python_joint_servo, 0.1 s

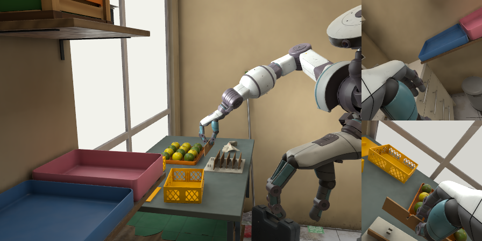R joints 47 108 -41 120 59 -38 60, 564 -587 127, 0 0 -100, 96 -29 0, 0, tips 22 48 153, 33 68 154, 9 66 154. L joints 132 106 -93 136 62 -62 45, 535 489 273, 21 3 -98, -97 -13 -21, 59, tips 21 -18 154, 34 -97 155, 9 -98 155. Torso joints 416. Base. Camera 788 1090 574, -5 -98 -19, -100 5 -2
right.servo_j([0.819, 1.885, -0.707, 2.092, 1.038, -0.656, 1.046])
right.gripper.move(0.000)
right.move_thumb(0.022, 0.048, 0.153)
right.move_index(0.033, 0.068, 0.154)
right.move_middle(0.009, 0.066, 0.154)
left.servo_j([2.301, 1.846, -1.623, 2.381, 1.078, -1.075, 0.778])
left.gripper.move(0.059)
left.move_thumb(0.021, -0.018, 0.154)
left.move_index(0.034, -0.097, 0.155)
left.move_middle(0.009, -0.098, 0.155)
torso.move(0.416)
base.move(0.000, 0.000, 0.000)

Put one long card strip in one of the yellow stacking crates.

right.servo_j([0.773, 1.780, -0.528, 2.033, 1.135, -0.785, 0.896])
right.move_thumb(0.023, 0.059, 0.150)
right.move_index(0.033, 0.065, 0.153)
right.move_middle(0.008, 0.061, 0.152)
left.servo_j([2.301, 1.842, -1.623, 2.381, 1.076, -1.078, 0.781])
left.gripper.move(0.060)
left.move_index(0.034, -0.098, 0.155)
